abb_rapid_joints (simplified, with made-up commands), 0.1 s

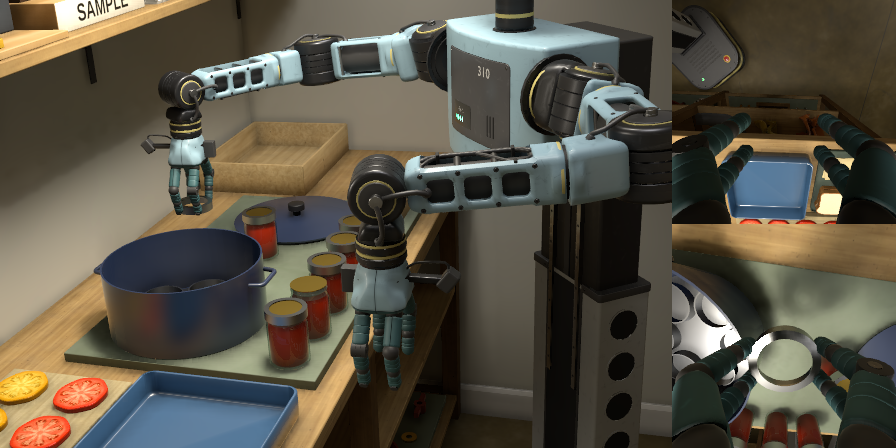R joints 76 59 -76 79 -98 89 -41, 534 -382 180, 2 0 -100, -49 -87 0, 53, tips 19 -34 130, 19 36 131, -19 36 131, -19 -34 131. L joints 103 75 -106 102 93 -86 -99, 452 385 210, 0 0 -100, 58 81 0, 64, tips 19 40 131, 19 -40 131, -19 -40 131, -19 40 131. Torso joints 800. Base. Camera 812 1292 777, -30 -88 -37, -94 34 -6
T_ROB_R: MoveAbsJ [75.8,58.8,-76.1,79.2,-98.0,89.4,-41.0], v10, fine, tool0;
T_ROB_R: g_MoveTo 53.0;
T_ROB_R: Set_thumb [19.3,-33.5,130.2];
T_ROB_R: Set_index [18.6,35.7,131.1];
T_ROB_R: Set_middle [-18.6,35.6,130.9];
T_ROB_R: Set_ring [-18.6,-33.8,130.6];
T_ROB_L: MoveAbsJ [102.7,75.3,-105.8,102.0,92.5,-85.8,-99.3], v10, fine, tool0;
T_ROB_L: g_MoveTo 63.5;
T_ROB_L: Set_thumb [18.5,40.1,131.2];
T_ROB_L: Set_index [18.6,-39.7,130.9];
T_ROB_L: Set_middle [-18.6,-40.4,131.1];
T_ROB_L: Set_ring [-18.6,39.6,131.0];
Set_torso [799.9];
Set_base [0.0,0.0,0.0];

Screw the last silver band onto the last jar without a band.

T_ROB_R: MoveAbsJ [75.8,58.7,-77.3,91.2,-97.4,90.3,-63.0], v500, fine, tool0;
T_ROB_R: g_MoveTo 38.0;
T_ROB_R: Set_thumb [18.5,-8.8,123.3];
T_ROB_R: Set_index [18.6,-5.0,116.4];
T_ROB_R: Set_middle [-18.6,-4.3,117.1];
T_ROB_R: Set_ring [-18.6,5.5,116.0];
T_ROB_L: MoveAbsJ [102.5,75.3,-106.0,102.1,92.4,-85.4,-99.2], v10, fine, tool0;
T_ROB_L: Set_thumb [18.5,40.0,131.2];
T_ROB_L: Set_index [18.6,-39.8,130.5];
T_ROB_L: Set_middle [-18.6,-40.7,131.1];
T_ROB_L: Set_ring [-18.6,39.9,131.0];
Set_torso [802.1];
Set_base [-0.1,-0.2,0.0];
